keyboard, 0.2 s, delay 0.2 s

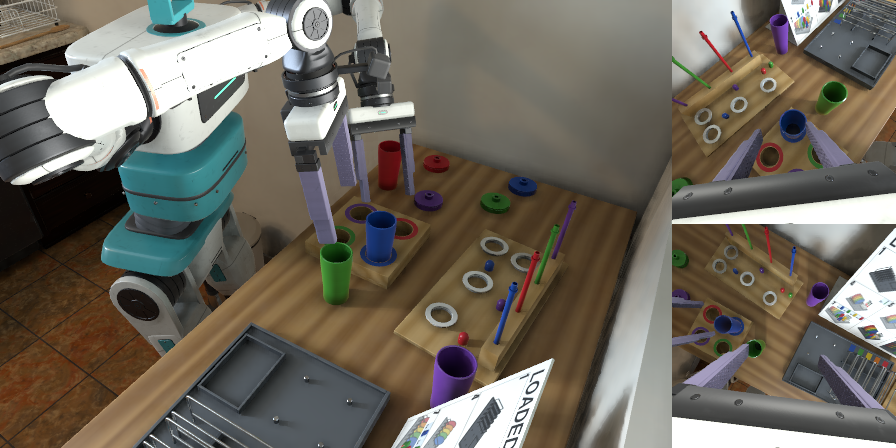R 5 431 592, 18 98 -3, -22 1 -98, 128. L 105 563 814, 14 86 -49, -96 0 -27, 80. Base. Camera 1578, 0 62 79, 100 -1 0

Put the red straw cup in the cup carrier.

R> w1 B 0 0 6.3
